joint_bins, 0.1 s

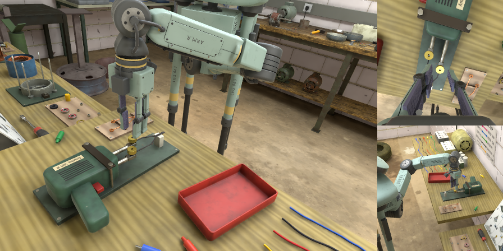R joints -46 106 73 94 72 105 136, 721 -30 997, 0 0 -100, -15 -99 0, 33. Torso joints 609. Camera 1180 226 1336, -82 -21 -53, -31 95 11

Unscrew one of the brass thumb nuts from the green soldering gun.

127 126 131 131 130 125 163 60 129
